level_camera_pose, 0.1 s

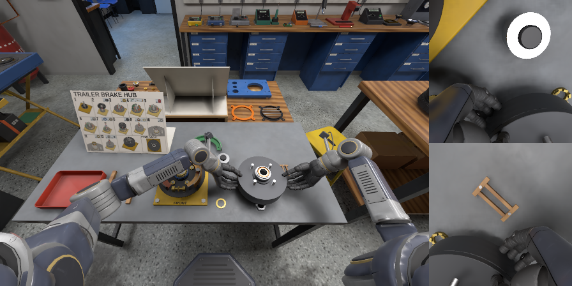R 278 585 317, -93 36 -4, 36 93 6, 37, tips 17 44 119, 20 95 125, 3 96 125, -13 83 122, -28 78 109. L 100 591 319, 94 33 -6, 33 -94 -6, 36, tips 16 -44 119, 20 -94 125, 3 -96 126, -13 -82 122, -28 -77 109. Base. Head 0 50. Camera 676, 0 77 64, 100 0 0
R570646329407536496536593506037t500500500i500500500m500500500r500500500l500500500 L525648330594533494533406494036t500500500i500500500m500500500r500500500l500500500 B500500500 E500500

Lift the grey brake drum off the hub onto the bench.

R565644329405530495530595507022t502517491i500462496m502473497r501493500 L529645329596527494527404493021t503483491i500538496m501526497r501506500l500499500
